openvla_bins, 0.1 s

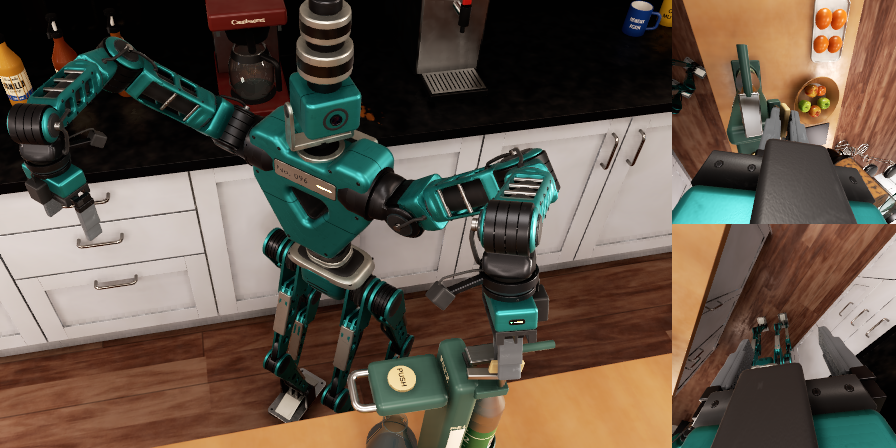R -466 -9 1142, -1 70 72, -83 -40 38, 94. L 225 184 850, 12 87 49, -2 49 -87, 14. Camera 2093, 1 -69 -72

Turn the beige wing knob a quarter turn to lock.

128 128 128 128 128 128 255 128 128 128 129 145 138 32
